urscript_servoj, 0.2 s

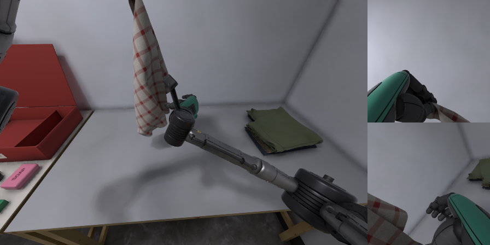R joints 60 17 -63 108 -14 -87 143, 607 28 244, 78 51 -37, 55 -83 1, 61, tips 15 9 125, 21 85 125, 4 84 126, -13 84 122, -28 86 109. L joints 102 25 -44 94 26 -94 43, 622 124 553, 61 6 -79, -78 -8 -62, 0, tips 16 -42 124, 22 -51 126, 4 -44 124, -12 -47 122, -28 -49 109. Torso joints 211. Base. Head 0 30. Camera 163 0 510, 77 0 -64, 0 -100 0
servoj([1.0529, 0.2991, -1.0914, 1.8817, -0.2531, -1.5263, 2.4931]) # right
rq_move(94) # right
set_thumb([0.015, 0.009, 0.125]) # right
set_index([0.021, 0.085, 0.125]) # right
set_middle([0.004, 0.084, 0.126]) # right
set_ring([-0.013, 0.084, 0.122]) # right
set_little([-0.028, 0.086, 0.109]) # right
servoj([1.7879, 0.4321, -0.7745, 1.6420, 0.4499, -1.6408, 0.7530]) # left
rq_move(255) # left
set_thumb([0.016, -0.042, 0.124]) # left
set_index([0.022, -0.051, 0.126]) # left
set_middle([0.004, -0.044, 0.124]) # left
set_ring([-0.012, -0.047, 0.122]) # left
set_little([-0.028, -0.049, 0.109]) # left
set_torso([0.211])
set_base([0.000, 0.000, 0.0000])
set_head([0.0015, 0.5248])

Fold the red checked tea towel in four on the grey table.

set_thumb([0.015, 0.008, 0.125]) # right
set_middle([0.004, 0.084, 0.125]) # right
set_ring([-0.013, 0.085, 0.122]) # right
set_little([-0.028, 0.087, 0.109]) # right
set_thumb([0.021, -0.083, 0.098]) # left
set_index([0.018, -0.024, 0.111]) # left
set_middle([0.006, -0.034, 0.118]) # left
set_little([-0.028, -0.050, 0.109]) # left
set_base([0.000, 0.000, 0.0004])
set_head([0.0004, 0.5220])
